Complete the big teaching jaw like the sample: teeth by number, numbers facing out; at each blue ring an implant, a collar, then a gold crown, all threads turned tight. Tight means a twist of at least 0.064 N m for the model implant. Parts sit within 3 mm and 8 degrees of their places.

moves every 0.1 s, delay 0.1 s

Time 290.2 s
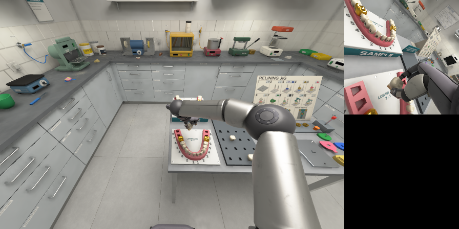C542 R522617358500600500588500548014t513520604i513557605m505538553r491535547e555546295

R462523492500525500500e454526512
R480525495500515500500e474523508
R493519497500507500500
hold
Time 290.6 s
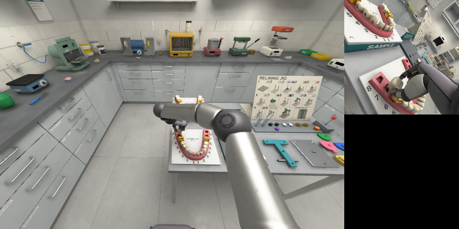C542 R510624355500600500597500522014t513520604i513557605m505538553r491536546e538554300

hold
hold
hold
hold
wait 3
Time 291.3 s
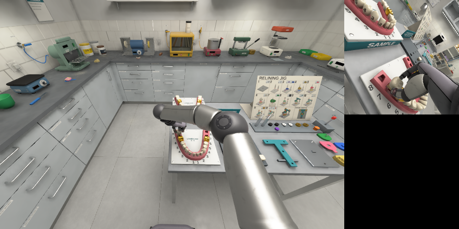C542 R510626355500600500598500521014t513520604i513557605m505538553r491536546e537556300

R500499499
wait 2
R501500499
R502501498
R502504498
R501507498
R500512499
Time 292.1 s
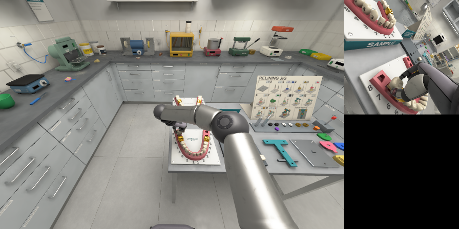C542 R510627355500600500598500521014t513520604i513557605m505538553r491536546e538556300

R499515499
R500512499
hold
R500502499
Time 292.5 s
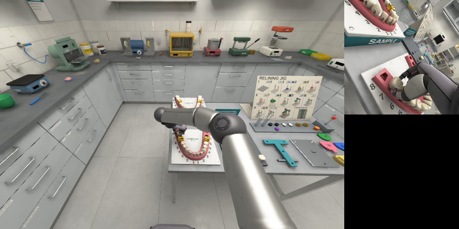C542 R511631355500600500598500521014t513520604i513556605m505538553r491536546e537558301

hold
hold
Rt501511497i501490497
R500499500t500504499i500497499
Rt500499500i500501500
